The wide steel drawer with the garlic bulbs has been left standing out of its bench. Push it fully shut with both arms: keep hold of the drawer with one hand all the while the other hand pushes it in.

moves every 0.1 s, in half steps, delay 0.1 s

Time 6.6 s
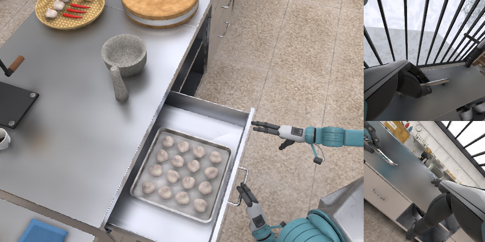C558 R584768394452586517419449530096t515488623i527643597m504653602e699738373 L550764345464520591526596490004t515461625i521437626m504448626e553743240

Rm500501500 Lt503478490i499516494m500506496
Rm500501499 Lt504469483i499523490m501510494
R498500502m500502498 Lt505468482i499524489
R494500501m500502497 Lt505468482i498525489
R489500504m500506492 L502498498m500508496
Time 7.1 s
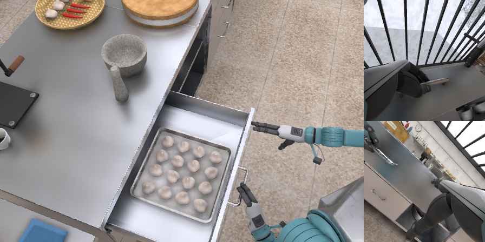C558 R583768394451585518420448529096t515488623i527643597m504652604e699739373 L550765345463520591526596490000t515457623i521439625m505452623e553743240

R474500509 L491498502
R452498517 L470498511
R428498527 L445498520
R410496534 L426498527e456500518
R401494538m499506492 L417498531
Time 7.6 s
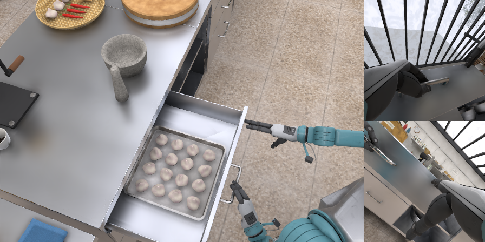C558 R575769397449584519421446529096t515488623i527643597m505653603e693741373 L542765348464520591526596489000t516457623i520440625m506452623e550743242

R395494537m498506492 L412498532
R395494537m497506492 L412498532
R395494537m497506492 L412498532
R402492536 L419498530t503469483
R415492531m497505492 L432498524
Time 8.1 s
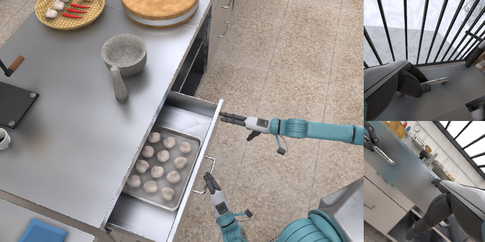C558 R552769406449584519421446529096t515488623i527643597m504654602e669739378 L519765357464520591526596490000t516457623i520440625m506452623e538743249

R437492523 L452498515
L474498507
R483492505m497506492 L491498502
Rm497506492
Rm498506492
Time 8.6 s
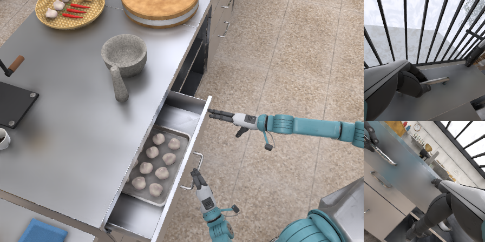C558 R543769410449584519421446529096t515488623i527643597m504653603e658735380 L510765360464520591526596489000t516456623i520442625m506453623e533743253

hold
Rm498505492 Lt501470483
Rm499505492 L502496498
R489494502 L502494498
Rm499507491e489486526 Le491502494
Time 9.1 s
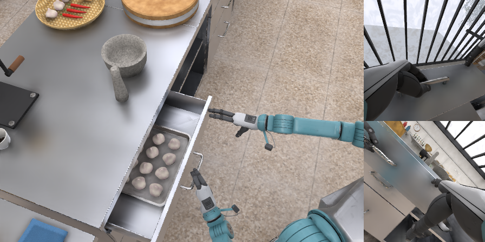C558 R543769410449584519421445529096t515488623i527643597m504652602e658735380 L510765360463520591527596489000t516456623i520442625m506453623e533743253

R489494502e492496533 Le488508490
Rm499504496e492506533 Le490514488
Rm499501500e492512531 Le490516486
Rm499498504e490514533 L503492496e490518486
Rm499497504e489518537 Lt500471484e488518486
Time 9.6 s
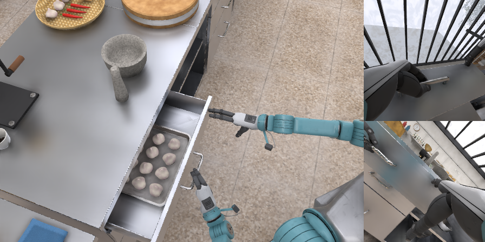C558 R543768410449584519422445529096t515488623i527643597m504651604e659740384 L510765360463520591527596489000t516456623i520442624m506454623e531746251

R489498502498498491500m499500501e489520539 Le488520486
Rm499504495e487522538 Le488522486
R491500502m500508490e485522538 Le488520488
Rm500509488e483520537 Le490520488
Rm501511485e481518537 L502494498e490520490
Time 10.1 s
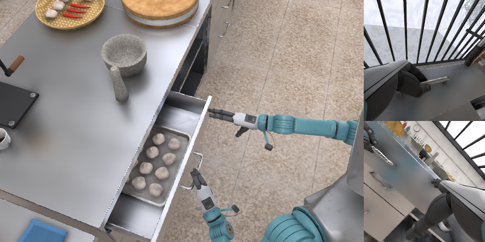C558 R543769410449584519422445529096t515488623i527643597m504651604e659752391 L510765360463521591527596489000t516456623i520442624m506454623e528753248

R489496502m501512483e479518537 Le490518490
Rm501511485e480514533 Le491514492
Rm501509488e478510530 Le493512493
R489492502m501506492e479504527 L503496496e495510495
R489494504m501505494e479500523 Lt499471484e495508495
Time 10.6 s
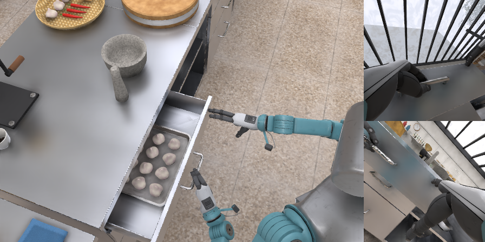C558 R543769410449584519421446529096t515488623i527643597m504653602e658760396 L509765361463520591527596489000t516456623i520443624m506454623e526757246

R489496504m501503497e482494519
Rm501502499
R489498502m501502499
Rm501505495
Rm501507491
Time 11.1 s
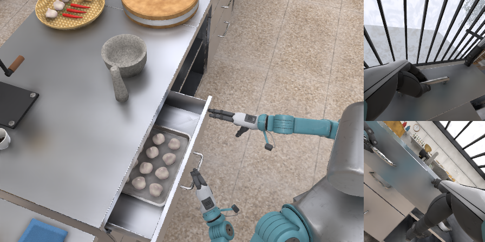C558 R543768410448584519422445529096t515488623i527643597m504650606e657761397 L509765360463520591526596489000t516456623i520443624m506454623e525758246

Rm501506492
Rm502506492 Lt498472484
R487498504 L502496498
R480500506 L500496498
R470500511m502506492 L489496502
R459500515m502506492 L478496506
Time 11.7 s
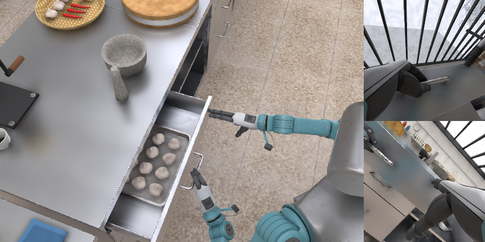C558 R542768410448583519422445529096t515488623i527643597m505650606e656761397 L509765361463520591527596489000t516456623i520443624m506454623e525758247

R445500520 L463496511
R432500524m501506492 L450496517
R419500528m500506492 L437498523
R411500532 L428498525
R406500533m499506492e407426509 L424498526t497472484i500522489
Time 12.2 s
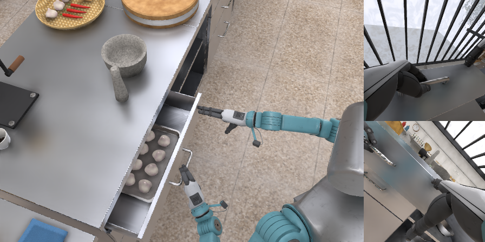C558 R531768414448583520422444529096t515488623i527643597m505650607e646758397 L498765365463520591526596490000t516456623i520443624m506454623e520758251

R405502531e404408510 L421498528
R411502530496498489500e406400503 L428498525
R419500528m501506492e408398489 L437498523
R434500524m503506492e415404478 L448498519t504470483i499521490
R446500518m503506492e419416466 L459498515
